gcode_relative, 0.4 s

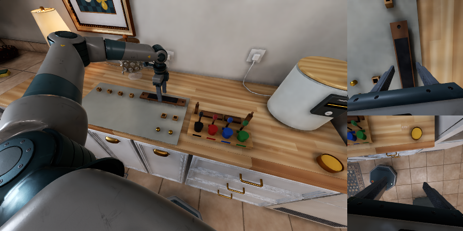R 370 -425 1226, 0 0 -100, 0 -100 0, 128. L 620 410 967, 0 0 -100, 97 26 0, 76. Base. Head 30 50. Camera 121 38 1503, 56 32 -77, 50 -87 0

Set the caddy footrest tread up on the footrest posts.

T2 G91 G1 X-0.4 Y0.6 Z-19.8
